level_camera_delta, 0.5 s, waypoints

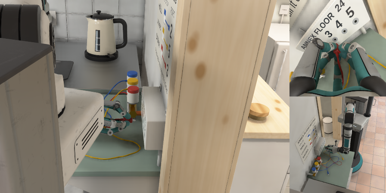R -31 525 834, 98 21 3, -22 97 11, 7, tips 0 -17 144, 12 -1 145, 5 7 142, -5 6 143, -11 -2 145. Base. Camera 625, 3 46 89, 100 -6 0

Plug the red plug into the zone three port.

R509502500500500500517t500527481i461510463m480474470r520472468l537509465 B500500500
